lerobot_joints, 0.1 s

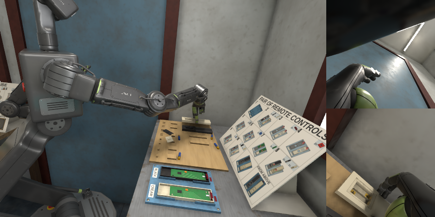R joints 69 13 -34 35 55 -65 -49, 710 -191 51, 12 -12 -99, 65 76 -1, 43, tips 15 17 124, 24 76 126, 7 76 125, -10 42 56, -22 42 51. L joints -45 16 -17 138 6 66 -5, 219 148 263, 84 -24 49, 44 -24 -86, 96, tips 15 12 123, 21 -106 124, 4 -106 125, -13 -107 122, -28 -104 102. Torso joints 362. Base. Camera -18 -821 435, 56 76 -33, 81 -58 8
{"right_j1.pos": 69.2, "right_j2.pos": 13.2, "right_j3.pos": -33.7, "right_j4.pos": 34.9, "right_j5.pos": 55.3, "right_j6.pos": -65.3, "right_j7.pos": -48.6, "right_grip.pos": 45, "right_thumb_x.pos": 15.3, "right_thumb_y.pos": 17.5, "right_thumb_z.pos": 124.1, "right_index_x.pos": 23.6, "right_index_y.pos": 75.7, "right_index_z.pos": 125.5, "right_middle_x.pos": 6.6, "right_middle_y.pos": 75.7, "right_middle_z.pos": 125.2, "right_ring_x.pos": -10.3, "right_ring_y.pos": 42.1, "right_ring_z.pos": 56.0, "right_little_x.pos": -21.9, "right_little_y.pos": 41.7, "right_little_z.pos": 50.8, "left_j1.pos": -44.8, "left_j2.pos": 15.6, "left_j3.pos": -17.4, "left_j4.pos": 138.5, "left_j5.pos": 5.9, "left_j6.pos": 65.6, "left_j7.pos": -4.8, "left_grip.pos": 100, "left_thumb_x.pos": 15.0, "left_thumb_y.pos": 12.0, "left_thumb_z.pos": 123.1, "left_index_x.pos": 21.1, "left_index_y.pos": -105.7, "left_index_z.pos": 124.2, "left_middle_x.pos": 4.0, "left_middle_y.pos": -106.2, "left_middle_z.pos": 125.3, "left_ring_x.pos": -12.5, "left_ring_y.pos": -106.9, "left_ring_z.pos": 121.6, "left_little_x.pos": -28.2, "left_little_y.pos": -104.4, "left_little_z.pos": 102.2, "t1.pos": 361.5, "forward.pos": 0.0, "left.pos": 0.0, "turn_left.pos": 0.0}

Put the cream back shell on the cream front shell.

{"right_j1.pos": 65.1, "right_j2.pos": 18.8, "right_j3.pos": -33.0, "right_j4.pos": 47.8, "right_j5.pos": 55.4, "right_j6.pos": -70.4, "right_j7.pos": -43.7, "right_grip.pos": 30, "right_thumb_x.pos": 16.0, "right_thumb_y.pos": 31.6, "right_thumb_z.pos": 121.6, "right_index_x.pos": 22.7, "right_index_y.pos": 68.7, "right_index_z.pos": 124.5, "right_middle_x.pos": 6.3, "right_middle_y.pos": 68.6, "right_middle_z.pos": 123.5, "right_ring_x.pos": -10.5, "right_ring_y.pos": 42.4, "right_ring_z.pos": 55.8, "right_little_x.pos": -21.5, "right_little_y.pos": 41.7, "right_little_z.pos": 50.6, "left_j1.pos": -44.8, "left_j2.pos": 15.6, "left_j3.pos": -17.4, "left_j4.pos": 138.5, "left_j5.pos": 5.8, "left_j6.pos": 65.6, "left_j7.pos": -4.8, "left_grip.pos": 100, "left_thumb_x.pos": 15.0, "left_thumb_y.pos": 12.0, "left_thumb_z.pos": 123.1, "left_index_x.pos": 21.1, "left_index_y.pos": -105.6, "left_index_z.pos": 124.2, "left_middle_x.pos": 4.0, "left_middle_y.pos": -106.2, "left_middle_z.pos": 125.3, "left_ring_x.pos": -12.6, "left_ring_y.pos": -106.9, "left_ring_z.pos": 121.5, "left_little_x.pos": -28.2, "left_little_y.pos": -104.3, "left_little_z.pos": 102.2, "t1.pos": 361.5, "forward.pos": 0.0, "left.pos": 0.0, "turn_left.pos": 0.0}
